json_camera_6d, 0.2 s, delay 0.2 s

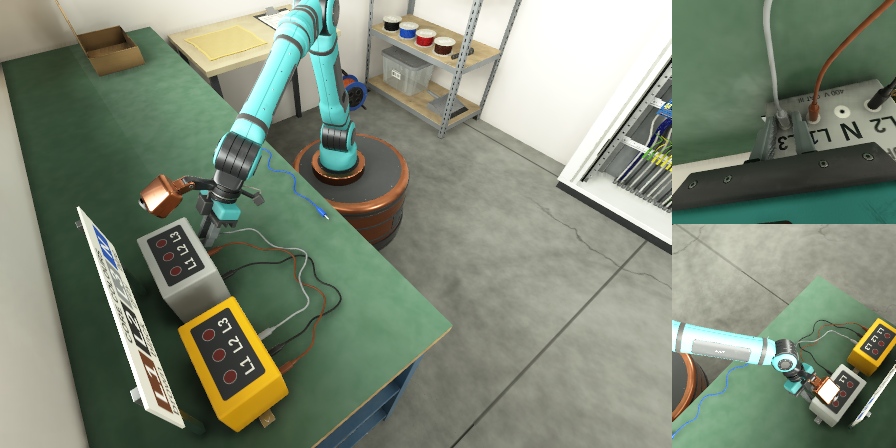R -312 33 811, -46 79 40, 60 61 -52, 22. Camera 695, -1 -64 -77
{"arm": {"position": [-0.312, 0.033, 0.811], "rotation": [0.656, -0.001, 0.755, 0.598, 0.612, -0.518], "gripper": 0.022}}

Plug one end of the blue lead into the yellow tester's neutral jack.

{"arm": {"position": [-0.301, 0.018, 0.807], "rotation": [0.647, -0.009, 0.762, 0.612, 0.603, -0.512], "gripper": 0.023}}
